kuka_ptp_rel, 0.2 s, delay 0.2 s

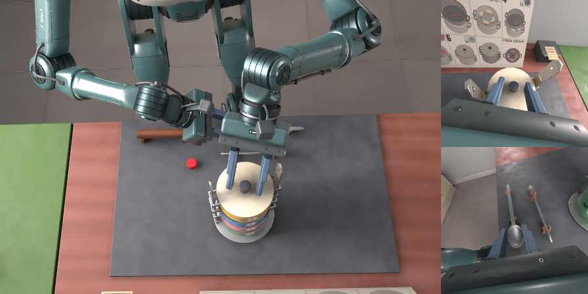R joints 29 21 -48 108 -120 64 -28, 404 62 33, 11 77 -63, 99 -14 0, 31. L joints 61 22 -48 101 -143 82 33, 596 55 210, 69 -28 -67, -38 -92 0, 42. Torso joints 403. Base. Camera 841 1 1004, -38 3 -93, 15 99 -3

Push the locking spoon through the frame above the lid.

R: PTP_REL {A1 0.93, A2 3.25, A3 2.88, A4 3.00, A5 4.28, A6 2.65, A7 -0.46}
R: GRIP(0.5)
L: PTP_REL {A1 0.33, A2 0.86, A3 0.66, A4 2.24, A5 1.02, A6 1.70, A7 0.43}
